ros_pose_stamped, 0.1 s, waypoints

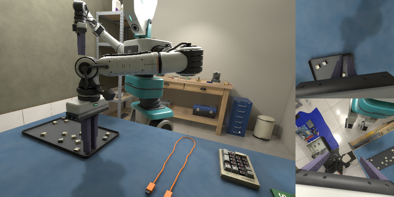R 394 -180 325, 0 0 -100, 0 100 0, 128. L 456 410 22, 0 0 -100, 81 58 0, 14. Camera 536 881 316, -51 -83 -25, -86 51 8
right_pose: {position: {x: 0.3940, y: -0.1804, z: 0.3247}, orientation: {x: 0.000, y: 1.000, z: 0.001, w: 0.001}}
right_gripper: {position: 0.1280}
left_pose: {position: {x: 0.4557, y: 0.4100, z: 0.0221}, orientation: {x: 0.457, y: 0.889, z: 0.000, w: 0.003}}
left_gripper: {position: 0.0144}

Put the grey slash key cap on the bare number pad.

right_pose: {position: {x: 0.3942, y: -0.1794, z: 0.3244}, orientation: {x: 0.008, y: 1.000, z: 0.001, w: 0.000}}
left_pose: {position: {x: 0.4369, y: 0.4239, z: 0.0474}, orientation: {x: 0.457, y: 0.889, z: -0.002, w: 0.002}}
left_gripper: {position: 0.0077}
